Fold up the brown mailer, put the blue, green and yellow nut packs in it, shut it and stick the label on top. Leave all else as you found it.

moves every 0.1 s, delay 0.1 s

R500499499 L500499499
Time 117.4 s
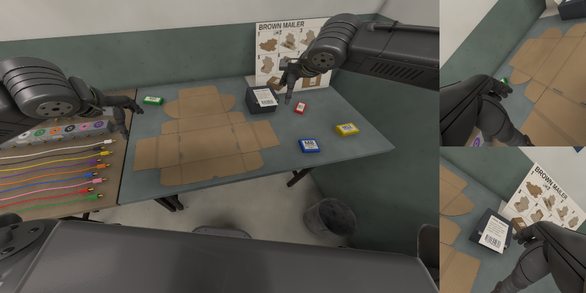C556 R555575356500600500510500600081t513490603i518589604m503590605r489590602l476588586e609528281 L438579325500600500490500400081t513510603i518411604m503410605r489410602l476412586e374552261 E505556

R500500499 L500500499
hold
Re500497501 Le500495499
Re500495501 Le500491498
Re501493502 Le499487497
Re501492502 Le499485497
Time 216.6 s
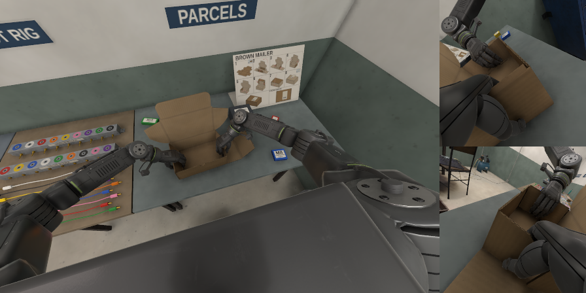C558 R506661339500596473407490464000t513533604i518543606m504543605r489541601l477539591e571596310 L452659322510599492406507466025t513476603i518438605m503437605r489434602l476439592e393590259 E484558

Lt500494499i500506499m500504500r500502500l501503500
Lt500493499i500506499m500504500l501503500
Lt500495499i500504499r500502500
Lt500498500i500502500
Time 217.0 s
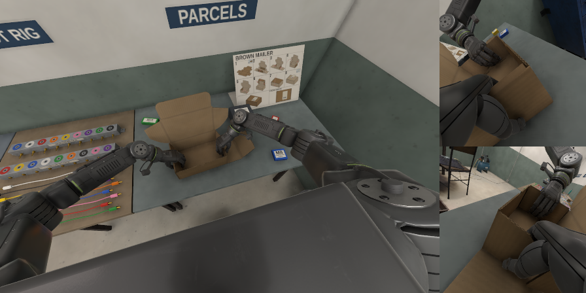C558 R506661339500596473407490464000t513533604i518543606m504543605r489541601l477539591e571596310 L452659322508599493406505467020t513474603i518442605m504441605r489436602l476443592e393590260 E484558

Lt499500500i500501500m500501500
Lt500492498i500505499m500503499r500502500
Rt502529485i497475486m500497499 L500508499t501481493i499511497m500506498r500503499
Re498498502 L500507499t502480493r500504499
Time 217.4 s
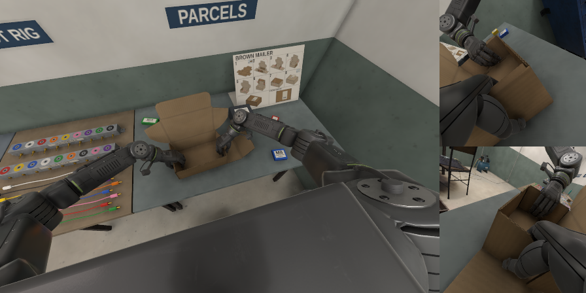C558 R506661339500596473407490464000t513533604i518543606m504543605r489541601l477539591e571596310 L452659322508599493406505467019t513475604i518443605m504442605r489438602l476444592e393590260 E484558

L500507499497500500500t502478492i499511497m500506498l500502500
L500506499496500501500t502478491i500511497m500506498r500502500l500503500
L501506499t502476490i500511496r501502500
L501506499496499501500t502475489i500512496m500506498l501502500
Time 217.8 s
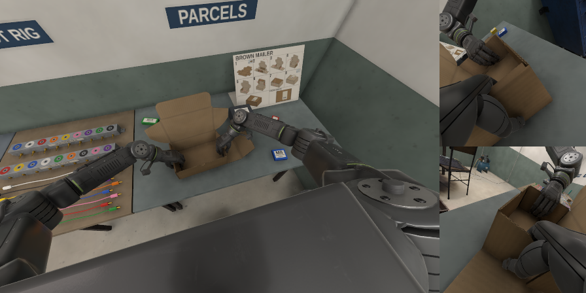C558 R506661339500596473407490464000t513533604i518543606m504543605r489541602l477539591e571596310 L451660322506600492406503467012t514472603i518448604m503447604r489442601l476446592e393590260 E484558

L502506499496499501500t502474489i499512496r500502500l501502500
Lt502474488m500505499r500502500
Lt503473487i499511496r500503500
L502506500497500499500t503473486i500511495m500504498
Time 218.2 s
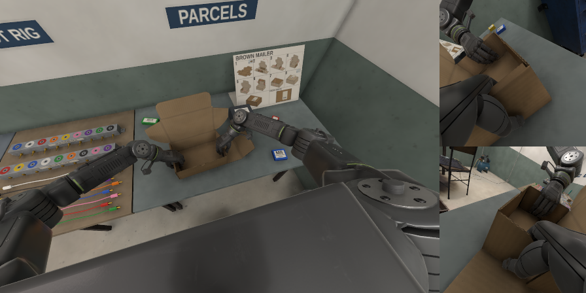C558 R506661339500596473407490464000t513533604i518543606m504543605r489541602l477539591e572596310 L451660322503600491406500467008t514471603i517451604m503450603r490444601l476448592e393589261 E484558

Lt503472485i500511495m500504498r500503500
Lt503471485i500511495r500503499
Lt503471484r500503499
hold
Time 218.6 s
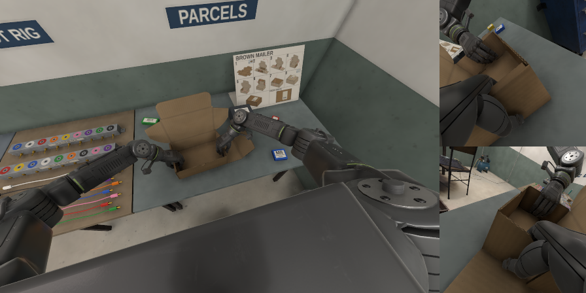C558 R506661339500596473407490464000t513533604i518543606m504543605r489541602l477539591e572596310 L451660322502600491405499467005t514470603i517452603m503451603r490448601l476448592e394589261 E484558

Li499511495
Lt503473486i499509496
L503508500497499498500t502477489i500507497m501501499
L503510500497499499500t502479491i500506498m501501500r500500501
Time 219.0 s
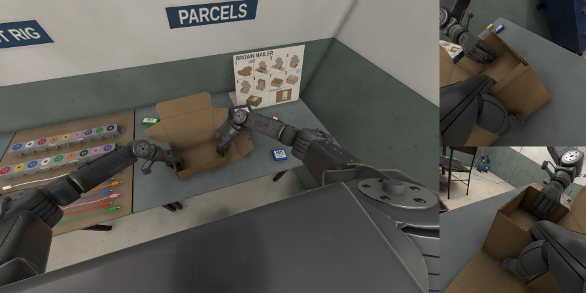C558 R506661339500596473407490464000t513533604i518543606m504543605r489541602l477539591e572596310 L451660322502600491405499467005t514470603i517452603m503452603r490449600l476448592e394589261 E484558

L503512499t501481492i500505498m501500500
L502514499496499499500t501482493i500504499
L502514499t501483493i500503499m499499500r500501500
L502514499496500499500t501484494i500502499
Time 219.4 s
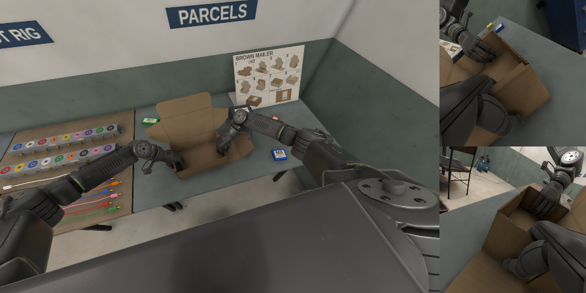C558 R506661340500596473407490464000t513533604i518543606m504543605r489541602l477539591e571596311 L451660322501600491406498467005t514470603i517453603m504452603r490449601l476448592e394589262 E484558

hold
Lt500485494
hold
Lm500499501
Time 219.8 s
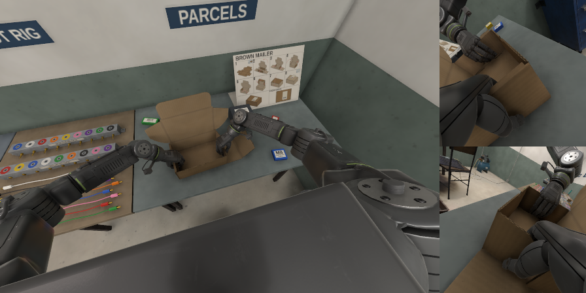C558 R506661340500596473407490464000t513533604i518543606m504543605r489541602l477539591e571596311 L451661322500600492405498468006t515471603i517453603m503451603r490450601l476448592e394589262 E484558

hold
Lt500485495
hold
Li500501500
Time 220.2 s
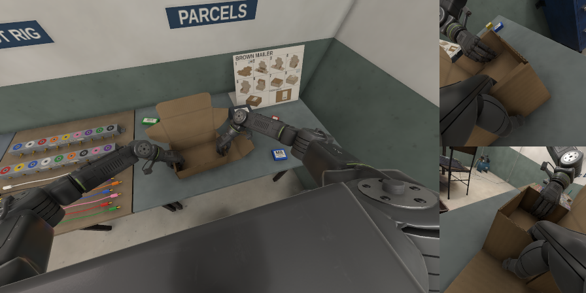C558 R506661340500596473407490464000t513533604i518543606m504543605r489541602l477539591e571596311 L451661322501600492405498468007t514471603i517453603m503450604r490450601l476448592e394589262 E484558

hold
hold
hold
hold
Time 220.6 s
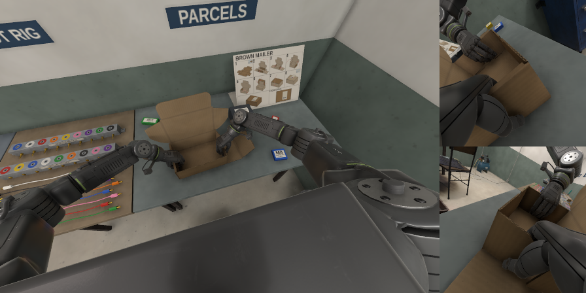C558 R506661340500596473407490464000t513533604i518543606m504543605r489541602l477539591e571596311 L451661322501600492405498468007t514471603i517453603m503450604r490450601l476448592e394589262 E484558

hold
hold
hold
L502512498
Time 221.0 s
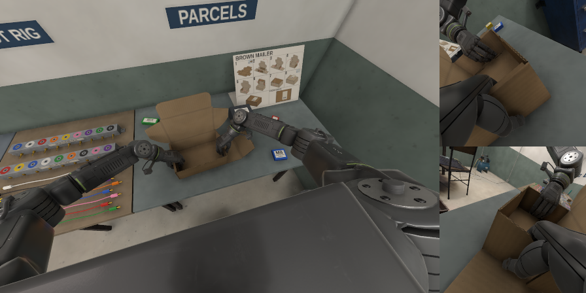C558 R506661340500596473407490464000t513533604i518543606m504543605r489541602l477539591e571596311 L451661322501600492405498468007t514471603i517453603m503450604r490450601l476448592e394589262 E484558

L502513498495499499500t500487496i500501500
L502515498t500489496i501500500m500499500
Rt501528484i497475485m500497498r502495498 Li500499500
L501515498t500490497
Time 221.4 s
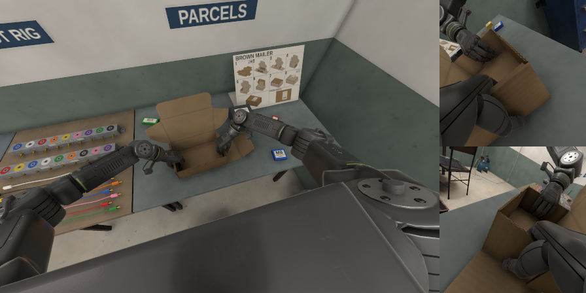C558 R506661340500596473407490464000t513533604i518543606m504543605r489541602l477539591e571596311 L451661323500600492406497467008t514472603i518453603m503449604r490450601l476448592e394589263 E484558

L501515498495500499500t500490497
Lt500491497i500499500
Lm500499500
hold
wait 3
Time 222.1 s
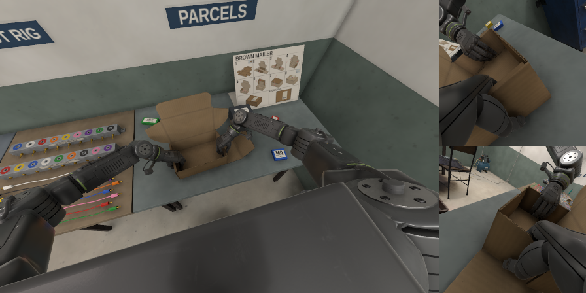C558 R506661340500596473407490464000t513533604i518543606m504543605r490541602l477539591e571596311 L451661323500600492406497467010t514472603i517451603m503448604r490450601l476448592e394589263 E484558

hold
hold
hold
hold
hold
hold
hold
hold
hold
hold
hold
Rt502528485m500498499
hold
hold
hold
hold
hold
hold
hold
hold
hold
hold
hold
hold
hold
hold
hold
hold
hold
hold
hold
hold
hold
hold
hold
hold
hold
hold
hold
hold
hold
hold
Rt503528485i497476486
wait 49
Rt503528486m500499500r501495497
hold
hold
hold
R501502498504499501500t502518492i498485493r500497499 L501512497494500500500
R501501497509499502500t500503499i500497499m500499500r500499500 L501510497493500501500
R501500497514499503500t500499500i500501500m500501500r500501500l500501500 L501507498493500503500e505498509
R502496497514499504500t499499500i500501500m500502500r500501500l500502500 L502506498493500503500t499492498e505497510
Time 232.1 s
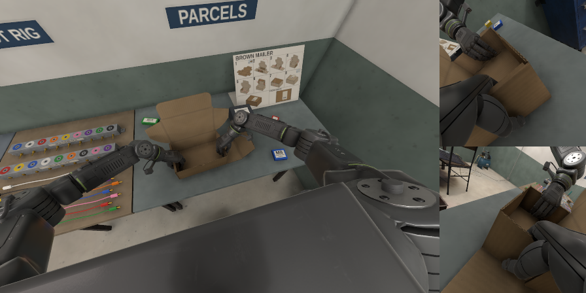C558 R506661339499598479408491463000t514532604i519544606m504543605r490541602l477539591e573596310 L451661322498600491406496467009t514472603i517451603m503448604r490450601l476448592e394589262 E484558

R503480500511501505500t499499500i500502500m500503500r500502500l500503500 L502505498t500491497m500501500l500501500
R503460502506503506500t500498500i500502500m500503500r500503500l499503500
R503445504502505507500t500493500i500510499m500508500r501507500l498510501
R507443506500505507500t500488500i499514499m500513500r500515501l499515501
